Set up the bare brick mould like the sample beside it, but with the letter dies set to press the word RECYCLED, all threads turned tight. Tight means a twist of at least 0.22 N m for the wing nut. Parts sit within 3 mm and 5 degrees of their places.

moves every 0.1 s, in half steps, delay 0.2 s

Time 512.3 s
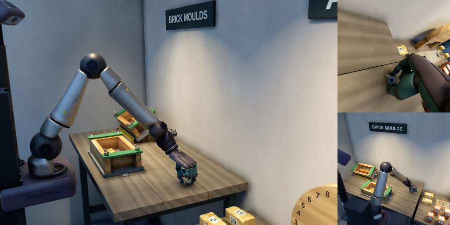C513 R513644554500600500593500463012t515528624i516566625m506543574r490540565l478539559e425528559

Rt500501499i500498499
Rt501505498i501494498m500500498r500500498l500500499
Rt501509497i501490497m500500497r500500497l500500497
Rt501510497i501490497m500500497r500500497
Rm500500497r500500497l501500497
R495488505m500500497r500500497
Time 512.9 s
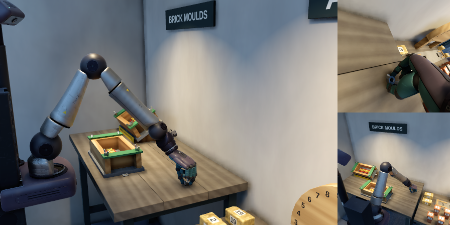C513 R513644554500600500593500463007t515530624i516562625m506543573r490540565l479539558e426528559

R486472514500498500500t500509498m500500497r500500497l501501498
R469456537500496500500m500500497r500500497l500500498
R446446566500490500500
R426442592500486500500m500500497r500501497l500500498
R412444612500482500500e416462496
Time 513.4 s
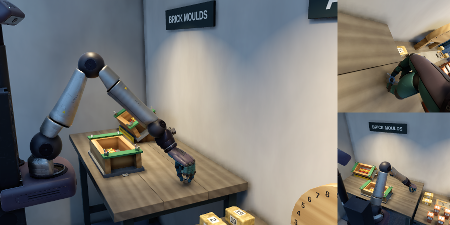C513 R512641556500600500593500464006t516531624i515562625m506544568r490540560l479540554e423526559

R405446621500478500500m500500497l500501498
R400450625500476500500
R398452627500474500500m500501498r499501499l500501499
R398456627500472502500
R398458627502470502500
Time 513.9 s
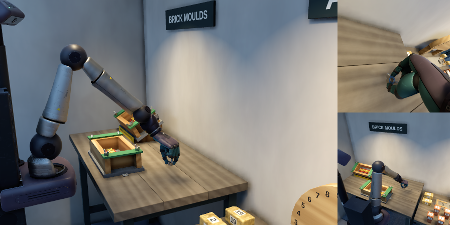C513 R495630578501600500597499476006t516531624i515562625m507544564r490541557l479540552e406519558

R398458627502466502500i502490497r500502499l500501499
R398460627502464500500
R396462626500462500500
R396464626500458500500
R398464629500454500500
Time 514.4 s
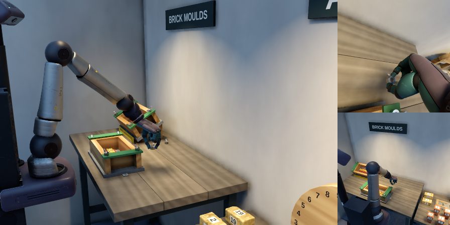C513 R475621604500600500600500497007t516531624i516562625m507545563r490543556l478542551e394515556

R398466629500450500500
R398468629500446500500
R396470628500442502500
R396474628502436502500
R398480627502428502500
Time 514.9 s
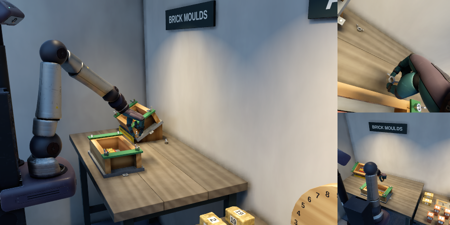C513 R455615631501600499596499529007t516531624i516562625m507545563r490543556l478542551e391515556

R400488623502420500500
R414498608502424500500
R433510583502436500500
R457514553502454500500
R479512526
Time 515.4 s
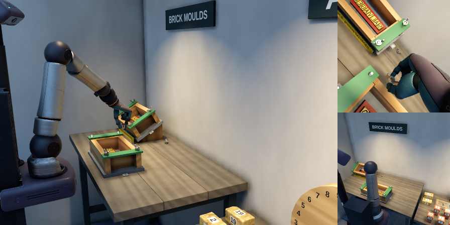C513 R435611656500600499571500571007t516531624i516562625m507545563r490543556l478542550e394516561

hold
hold
hold
hold
hold
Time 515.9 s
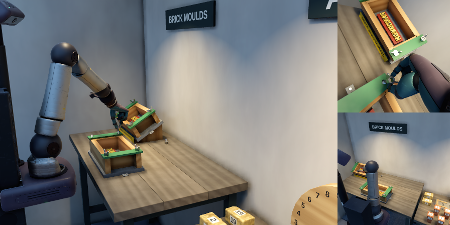C513 R429614663500600500555500584007t515531624i516562625m507545563r490543556l478542550e398518564

hold
R500498496
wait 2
R497504496500494500500
R494510497502486500500
R494516497502482500500
R494516497502482498500
R494516497500486498500
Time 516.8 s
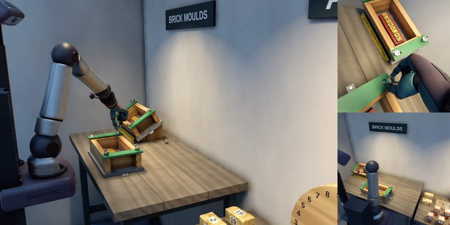C513 R429615663500600501551499586007t515531624i516562625m507545563r490543556l478542550e398518564

R496516498500492500500
R498514498
R500514498
hold
R499506496
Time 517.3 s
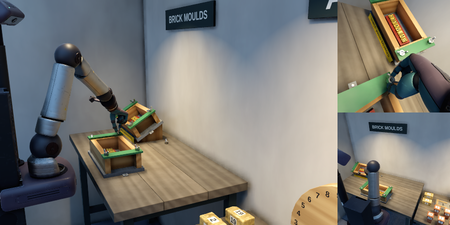C513 R428618663500600501545499589007t515531624i516562625m507545563r490543556l478542550e401519564

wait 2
Rt501506499i501492498
Rt500502499i500497499
Rt500499500i500501500
Rt500498500i500501500
Rt500499500
R501492492t500497500i500501500
R506486485t500492501i500507500m500499503r500499502l500499501
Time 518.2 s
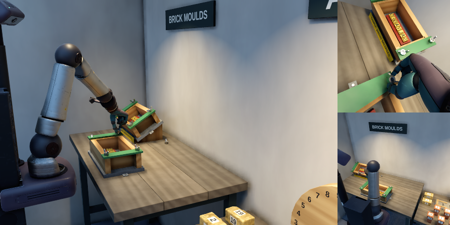C513 R428619663500600501545499589009t515531624i516565625m507545563r490543556l478542550e401519565

R512482471500496500500t500491501i500509500m500500506r500500504l501498505
R513484459500494500500i499508500m500500506r500499504l500499504
R506490450500492500500i499503500m500500506r500497504l501498504
R494494449500490500500m500499505r500498504l501499504
R477496455500490500500t500499500i500499500r500499505l501499504
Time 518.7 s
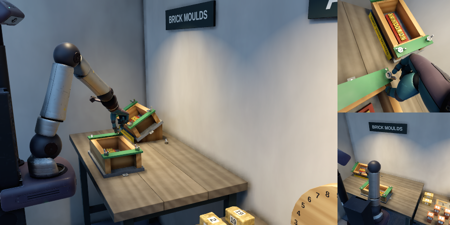C513 R430617659500600501543499590022t515522624i515574625m507544569r490542560l478540555e401518561

R464498465498490500500m500500502
R456498483498490500500i501495500
R454500500500490500500i501494500e500498496
R459500521500488500500i501494500e513504510
R470500535500488502500i501495499
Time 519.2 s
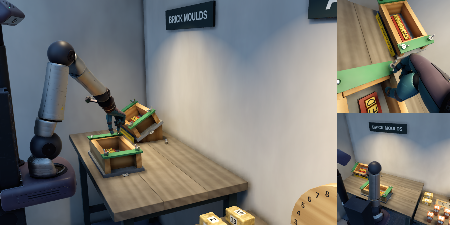C513 R425617652501600500537500593024t515521624i514576626m507544574r490540566l479539559e398516554

R488500545500488502500
R507500545500490500500i501501500
R528500538500490500500i500503501
R541500527500490500500i500505501
R549498508500490500500i500506501
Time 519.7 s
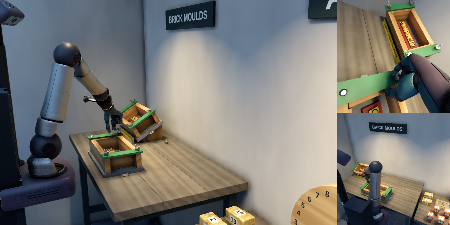C513 R421617660500600500530500595020t514521624i516568625m507544574r490540566l479539559e402518558

R551498492500490500500i499506501
R544498473502490500500i499505500
R533498460502490500500i498504500
R514500449500490500500
R496500447500492500500
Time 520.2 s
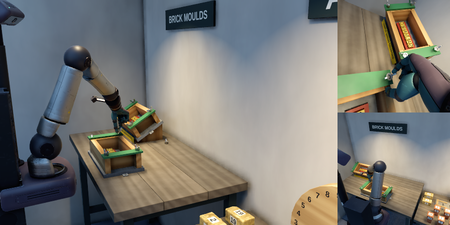C513 R430617660500600500523500597024t514521624i516575626m507544574r490540566l479539559e412521558

R477500455500492500500i500497500
R464500465500490500500i500495500
R456500484500490500500i501493499
R454500500500490500500i501492499
R457500521500490500500i502493499
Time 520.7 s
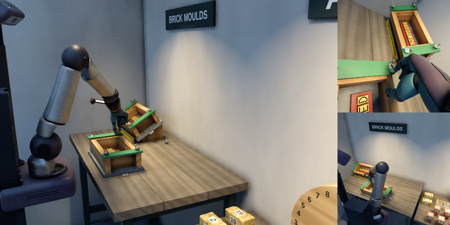C513 R428617652500600500517500599025t514520624i513579626m507544574r490540566l479539559e412520550

R468500534500488500500
R486500545500488500500i501499500
R507500545500490500500
R526500537500490500500i500503501
R541500527500490500500i500505501
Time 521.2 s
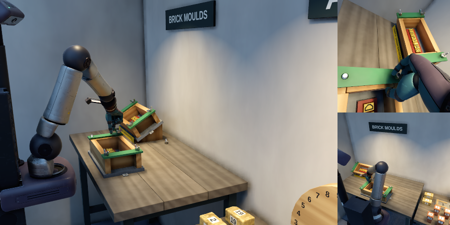C513 R422617657500600500509500600020t514520624i516568624m507544574r490540566l479539559e413520553

R547498510500490500500i499506501
R551498492500490500500i499506501
R544498473500490500500i499505501
R533498460500490500500
R516498452500490500500i499500500
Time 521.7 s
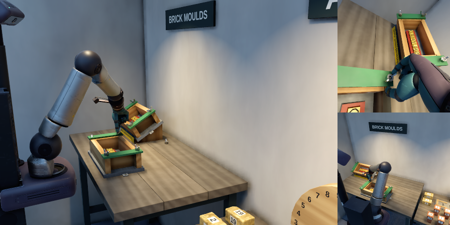C513 R430617661500600500502500600023t515521624i516574626m507544574r490540566l479539559e422525556

R498500447500490500500
R477500455500490500500i499496499
R464500465500490500500i500494499
R454500484500490500500i501492499
R451500502500490500500i501493500
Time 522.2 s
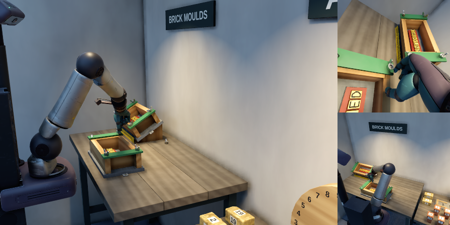C513 R432618653500600500495500600025t514520624i513579626m507544574r490540566l479539559e426526548

R459500521500490500500i501494500
R467500536500490500500i501497500
R488500545500490500500i501500500
R506500547500490500500i501503500
R525500539500490500500i500505501
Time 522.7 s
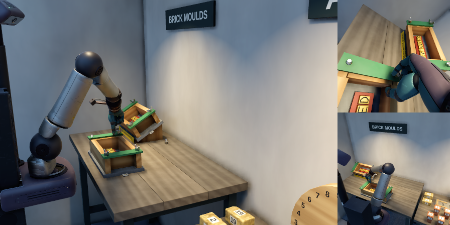C513 R424618655500600500489500599020t514520624i515568625m507544574r490540566l479539559e425526549

R539500527500490500500i500506501e550538516
R547498510500490500500i499507501
R549498492502490500500i499506500
R544498473502490500500i499505500
R533498460502490500500i499502500
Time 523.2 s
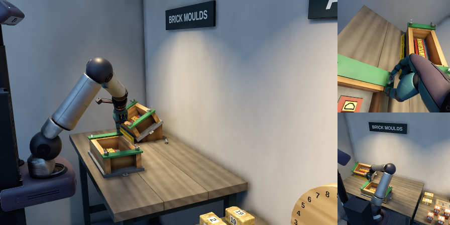C513 R429618662500600500481500598022t515521624i516573626m507544574r490540566l479539559e433532554

R516498452500490500500i499499500
R498498449500490500500i499496500
R479500457500490500500i500494500
R464500465500490500500i500492499
R454500484498490500500i501492499
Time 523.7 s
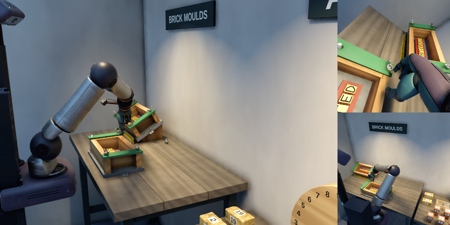C513 R434618655500600500474500597026t514520624i514580626m507544574r490540566l479539559e438535547

R451500502498490500500i502493499
R455500521500488500500i501496500
R467500536500488500500i501499500
R488500545500490500500
R504500547500490500500i500503501
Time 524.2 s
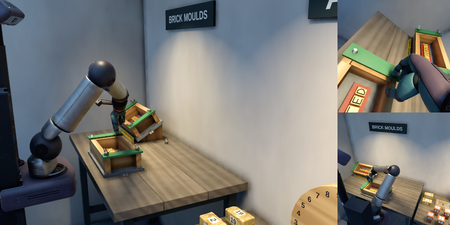C513 R426618654500600500468500595020t514520624i515568625m507544574r490540566l479539559e436534546

R525500539500490500500i500505501
R539500529500490500500i499506501
R547498510500490500500i499506501
R549498494500490500500i499506501
R543498475500490498500
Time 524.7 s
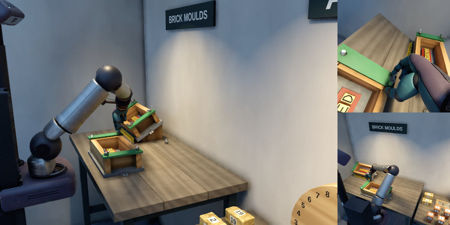C513 R429618662500600500461500592021t515521624i516571625m507544574r490540566l479539559e441539553

R533498462502492498500
R514498453502492500500i499498500
R496500451500494500500i499495499
R479500457500510500500i500493499
R466500464500528500500i501492499
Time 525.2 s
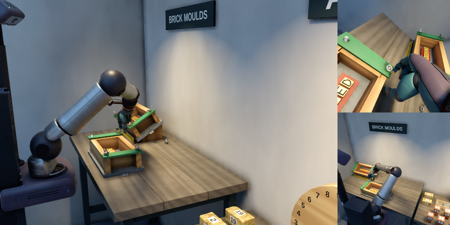C513 R436618657500600500455500589026t515521624i514580626m507544574r490540566l479539559e445543550

R457498475500542500500i502492499
R452500484500548500500
R451500492500550500500i502493499
R452500496500550502500
R452502498498550502500i502495500
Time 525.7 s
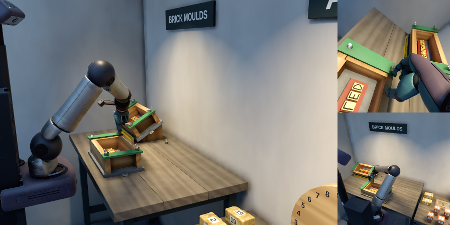C513 R431618652501600501476499597023t514520624i514574625m507544574r490540566l479539559e436534544

R453502502498548502500
R461502503498534502500
Ri502500501
Ri502504501
Ri500504501
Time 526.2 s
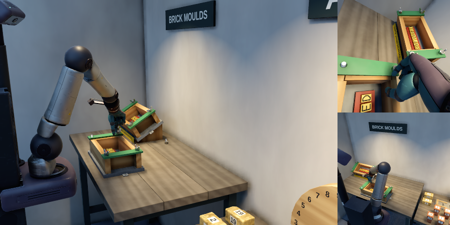C513 R424618652500600500508500600019t515520624i515567624m507544574r490540566l479539559e415521549

Ri499504500
hold
hold
R495498509
R493498523
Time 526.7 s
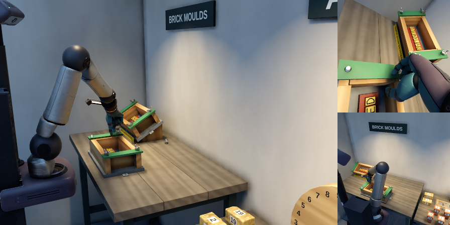C513 R423618653500600499509501600022t515521624i516573625m507544574r490540566l479539559e413520551

R496498534
R500498534
R501500524
hold
hold
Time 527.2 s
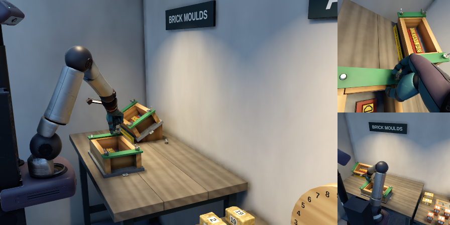C513 R423618658500600499509501600023t515521624i515573625m507544574r490540566l479539559e414521555

hold
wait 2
R507496505
R517496512
R527498513
R529500510
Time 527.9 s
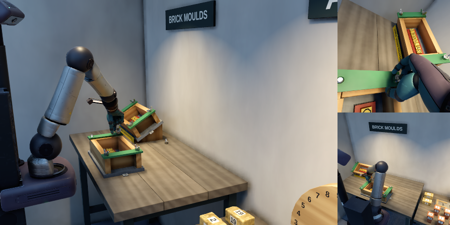C513 R423618660500600499509501600023t515521624i515573625m507544574r490540566l479539559e415522556

R524498503
R514498500
hold
hold
hold
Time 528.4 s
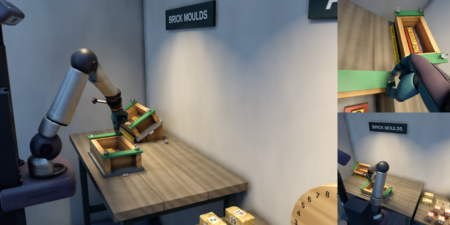C513 R428618662500600499509501600023t515521624i515573625m507544574r490540566l479539559e418523558

R509498491
R520498484
R525498475
R526498469i499499500
Ri498496500
R519500478
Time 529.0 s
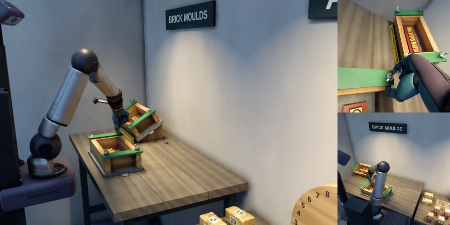C513 R429618661500600500508500600024t515521624i517576626m507544574r490540566l479539559e419524556

R518500486500504498500i497489499
Ri496486498
Ri496483498
Ri495481497
R518500488i495480497
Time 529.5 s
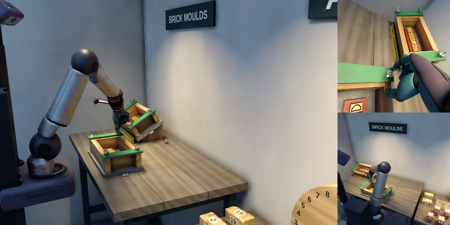C513 R430618659500600500507500600028t514520624i519583626m507544574r490540566l479539559e420524554

Ri496478496
Ri496477496
Ri496475496
Ri497474495
Ri498472495
Ri498471494
Ri498470493
Ri499469493
Ri500468492
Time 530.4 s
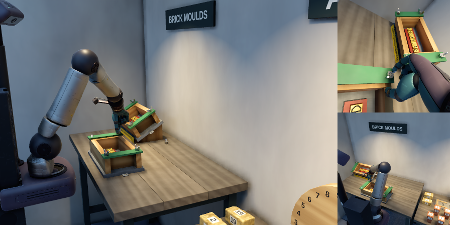C513 R429618659499600501506499600026t514520624i516581626m507544574r490540566l479539559e420524554

Ri501468492
Ri501467491
Ri502466491
R515498490
R502496502i504465490
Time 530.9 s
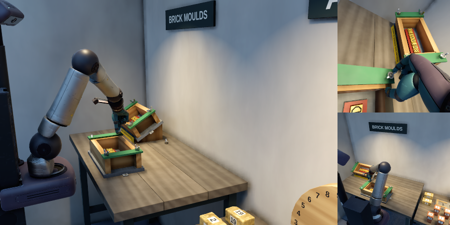C513 R429618660499600501506499600026t514520624i514579626m507544574r490540566l479539559e421524554

R499484508i505466490
R503464506498508498500
R531454510500514498500
R574456523500524498500i501485494e504504517
R601480544500530500500t500490500i495528507e525520541
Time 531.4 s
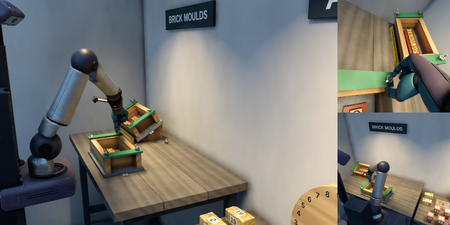C513 R430616661500600500509500600012t515520624i517552619m507544574r490540566l479539559e419523556

R630504560500536500500i495535509
R647522564500540500500i498529505
R654534563500542500500
R656546561500542498500t501512500i501493500
R654556561500542498500t502523497i502479497m500500498r500500499l500501499
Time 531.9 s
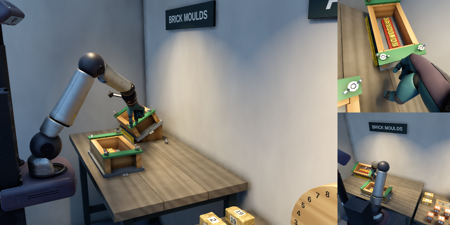C513 R452614671499600500530500595036t514511624i514581625m507544574r490540566l479539559e423527564

R648566560500540498500t500507500i500495500m499500500r500500501l500500501
R638574557500538498500t500506499i500495499r500501500l500500501
R617578549502532498500t499494501i499505501r500500501
R584574535502524498500m500500501
R552558518
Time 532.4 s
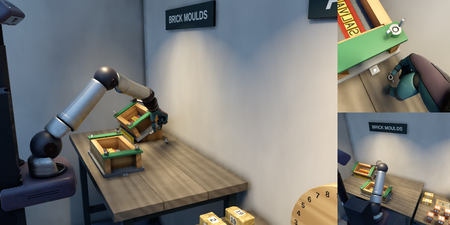C513 R482626684499600499555501583015t515526624i516569625m506544574r490541566l479539560e432542582

R525534509
R512516501500504498500
R502504498
hold
hold
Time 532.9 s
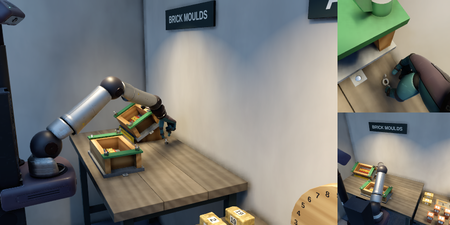C513 R491635688500600500562500578021t515521624i515572625m506544574r490540566l479539560e436553591

R498514498500498500500t501502500
R498528500500496500500t501501500i500499500
R498542500500494500500t500501500
R500542500502494500500t500506500i500495500
R500532498t500511500i500489500
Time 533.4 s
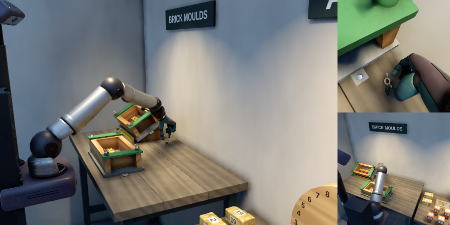C513 R491638688500600500561500579020t515522624i515572625m506544574r490540566l479539560e436554591

R500518498t500502500i500498500e510514499
R498506498t500506499i500494499m500500498r500500498l500500499e508510499
Rt500503500i500495500m501500500r500500499
Ri500496500m500500501r500500501l501500500
Rt500501499i500499499m500500501r500500501
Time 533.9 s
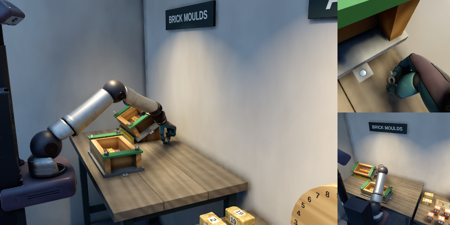C513 R491644688500600500560500580008t515530624i515564625m506544573r490540565l478539559e438557592

Rt501505498i501495498m500500498r500500499l500500499
Rt501510497i502491497m500500497r500500497l500500497
Rm500500497r500500497
Rt501510497i501491497m500500497r500500497l501501497
R497482496500502500500t500506499i500494499m500500497r500500497
R489456493500506500500t500503499i500497499m500500497r500500497l501501498
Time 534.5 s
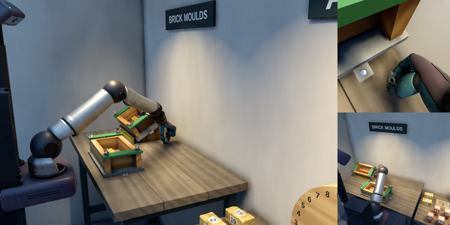C513 R491644688500600500560500580006t515532624i516562625m506544572r490540563l479539557e438557592

R468424484500512500500m500500497l500501498
R437400472500518500500t500503499m500500497r500501498
R406392460500520500500
R385396450500520500500
R374406442500518500500t500505499i500495499r499501500
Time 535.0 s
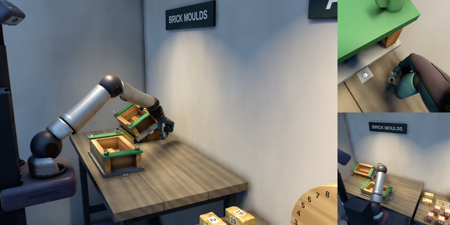C513 R487635686500600500564500577007t515531624i516563625m507544567r490540560l479541554e433549590

R366414439500514500500t501506499i501494499r499501499
R361422437498512500500t501507498i501493498m500501499l500500499
R357430436498508500500t501508498i501492498m500501498r500501498l500501498
R353438436498506500500t501509497i501491497m500501498r500501498e406438426
R353444436500506502500i501491497m500500498r500501498
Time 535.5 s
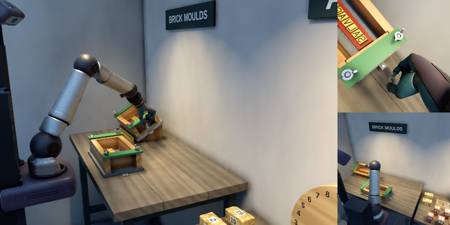C513 R462616676500600501572499569007t515531624i516563625m507544566r490541559l479541553e411528580

R349450433t501510497i502490497
R347458433500504502500r500501499
R345468433
R343480432498502500500
R347498435
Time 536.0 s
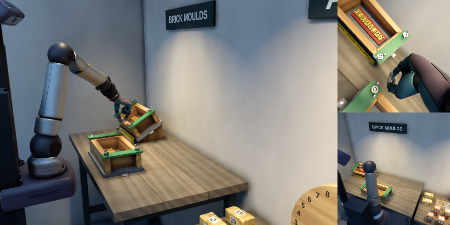C513 R432605664500600501575499566006t515532623i516562625m507545563r490543556l478542551e392517564

R353522436
R380546447
R416562462
R454558478
R479538489t500506499i500494499
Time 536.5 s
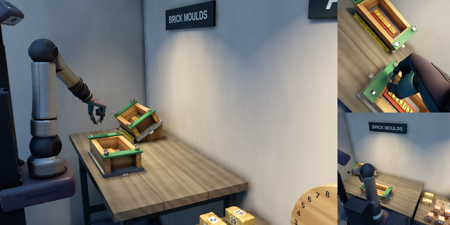C513 R402606651500600501576499565006t515532623i516562625m507545563r490543556l478542551e383514552

R493518495t500503500i499497500m500500501r500500501
Ri500497499m500500502r500499502l500499501
Rm500500503l501499502
Rt501505499i501494499r500499502
R500500498
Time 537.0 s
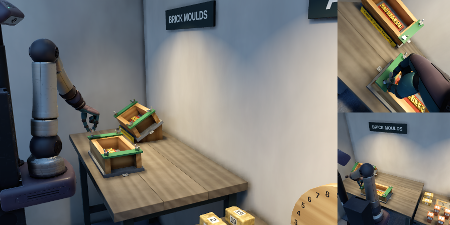C513 R397613649500600500576500565007t515531624i515563625m507545564r490543557l478541552e383514554

R500506500
R500512500
R500516502500498500500
R502518500
R502518500
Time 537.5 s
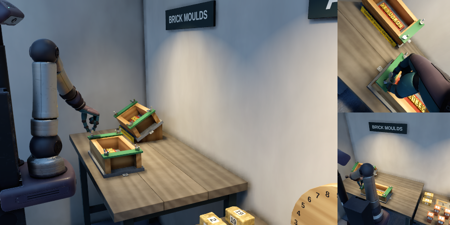C513 R397614649500600500576500565007t516531624i516562626m507545566r490542559l479541553e383514554

R500518498
R500516498
R500514498
hold
hold
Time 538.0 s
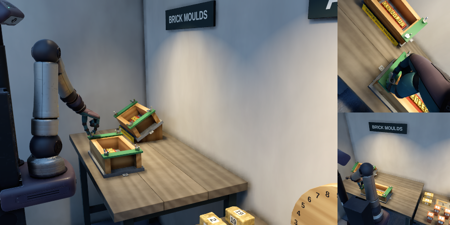C513 R397618649500600500575500566007t516531624i516562626m507545566r490542559l479541553e384514557

Rt500507498i501494498
Rt500508498i501493498r500500499
Rt500509498i501492498m500500499r500501498l500500499
Rt500510497i501491497m500500498l500501498
Rt500505499i501496499m500500499r500500499l500500499
Rt500499500i501500500m500500501r500499501l500500501
Rt500497500i500502500
Rt500497500i499503500
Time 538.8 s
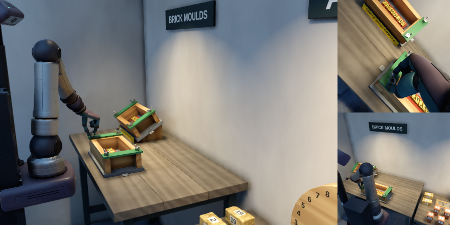C513 R397619650500600500575500566007t516531624i516562625m507545565r490542557l478541552e384515558

hold
hold
Ri500502500m500499503r500499503l501498503
Rt499499500m500499505r500498503l501499504
R500496496t499492500i500508500m499501504r500498503l500500503
R499490492m499501503r500499503l500500503
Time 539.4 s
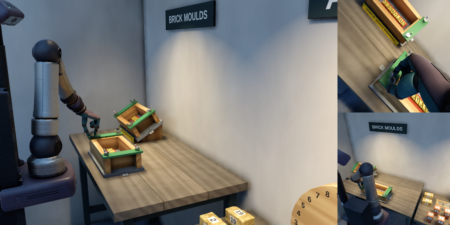C513 R397619649500600500575500566011t516528624i515565625m507544567r490541559l478540554e384515558

R500486480500498500500m500500502
R504486466500496500500m500500502r500500502
R499488456500492500500m500500502r500500502l500500501
R490492448500490500500
R475496455500490500500m500499501r500501501
